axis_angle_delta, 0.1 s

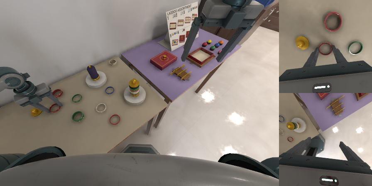R 470 -228 319, 0 0 -100, 0 -100 0, 128. L 382 526 12, 0 0 -100, 65 -76 0, 58. Base. Camera 125 4 570, 56 2 -83, 3 -100 0

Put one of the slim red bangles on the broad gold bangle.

right position: 0.0 0.0 0.0; rotation: 0.68 -0.74 -0.01 0.1
left position: 0.0 0.0 0.9; rotation: 0.94 -0.34 -0.02 0.1; gripper: 4.6
base: 0.0 0.0 0.0
